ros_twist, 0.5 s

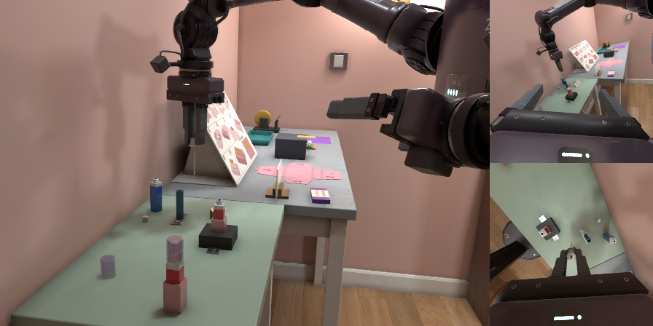R 547 -255 195, 1 0 -100, 72 -69 0, 17. L 342 119 278, 29 -95 -13, -90 -22 -37, 110. Base. Camera 579 622 359, -15 -96 -24, -99 15 3

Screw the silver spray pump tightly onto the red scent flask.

right_twist: {linear: {x: -0.060, y: 0.105, z: 0.008}, angular: {x: -0.01, y: 0.01, z: 0.71}}
right_gripper: {position: 0.000}
left_twist: {linear: {x: 0.000, y: 0.001, z: 0.000}, angular: {x: 0.00, y: 0.00, z: 0.00}}
left_gripper: {position: 0.110}
cmd_vel: {linear: {x: 0.000, y: 0.000}, angular: {z: 0.000}}
